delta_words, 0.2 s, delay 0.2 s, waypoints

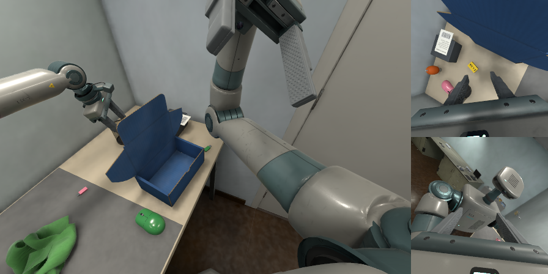R 59 64 158, -9 31 -95, -84 -53 -10, 101. L -336 456 518, 23 95 22, 14 20 -97, 65. Base. Camera 694, 0 71 71, 100 0 0

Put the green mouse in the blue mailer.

R left 100 down 70 near 10 tipaway 8 cw 10 tipleft 12 L down 50 away 30 tipnear 1 ccw 12 tipright 5 B500500500
